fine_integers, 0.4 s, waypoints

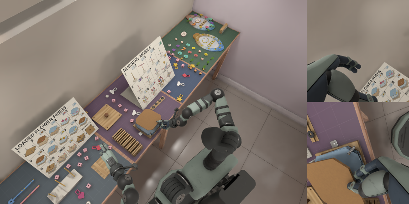R 487 -47 103, 81 55 -21, -18 -11 -98, 0, tips 14 32 104, 19 45 106, 5 44 105, -8 36 47. L 421 369 386, 71 0 -71, -71 -1 -71, 63, tips 12 -1 105, 20 -77 105, 5 -77 106, -8 -34 55. Base. Camera 29 432 1407, 40 -36 -84, -62 -78 4
48743,-4736,10314,-16158,8667,-6841,0,1374,3221,10444,1939,4469,10595,521,4437,10495,-819,3580,4690,42068,36883,38617,-17664,17530,-7330,6301,1233,-147,10458,1993,-7699,10547,536,-7715,10564,-808,-3354,5543,0,0,0

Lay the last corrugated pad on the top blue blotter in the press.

49000,-4681,9726,-17020,8088,-7771,0,1472,5222,9544,1678,3198,10059,467,3800,10158,-817,3584,4682,42081,36948,38588,-17660,17535,-7320,6329,1250,-131,10457,1990,-7650,10544,539,-7743,10564,-806,-3354,5553,-1,-5,0
